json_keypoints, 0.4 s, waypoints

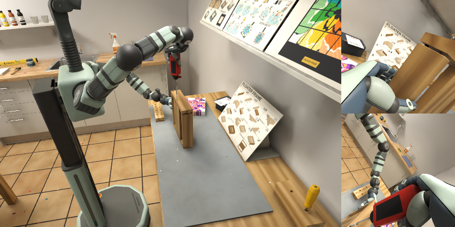R 503 -129 463, -2 15 -99, 2 99 15, 25, tips -17 18 97, 19 50 103, 7 61 105, -11 61 102. L 557 -26 151, -17 -98 -9, -98 18 0, 52, tips 12 -6 105, 17 -70 105, 4 -71 105, -11 -71 102. Base. Camera 107 -1086 816, 30 80 -53, 92 -39 -7
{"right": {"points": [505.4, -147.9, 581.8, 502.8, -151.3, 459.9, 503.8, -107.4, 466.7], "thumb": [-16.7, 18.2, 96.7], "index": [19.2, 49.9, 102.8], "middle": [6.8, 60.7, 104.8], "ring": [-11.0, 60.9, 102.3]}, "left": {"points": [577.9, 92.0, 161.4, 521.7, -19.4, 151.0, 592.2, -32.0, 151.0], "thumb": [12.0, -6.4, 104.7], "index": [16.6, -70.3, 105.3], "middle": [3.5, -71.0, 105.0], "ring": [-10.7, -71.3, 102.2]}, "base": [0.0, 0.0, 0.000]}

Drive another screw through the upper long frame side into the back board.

{"right": {"points": [505.0, -148.9, 573.8, 503.2, -144.3, 453.0, 503.9, -115.2, 457.7], "thumb": [8.6, 63.5, 79.3], "index": [16.6, 28.3, 90.0], "middle": [4.7, 45.5, 99.5], "ring": [-9.2, 52.8, 100.2]}, "left": {"points": [577.9, 92.0, 161.5, 528.8, -20.7, 151.1, 584.8, -30.7, 151.1], "thumb": [14.4, -46.4, 93.8], "index": [16.6, -45.6, 100.5], "middle": [3.4, -58.3, 102.3], "ring": [-10.2, -65.6, 101.3]}, "base": [0.0, -0.2, 0.000]}
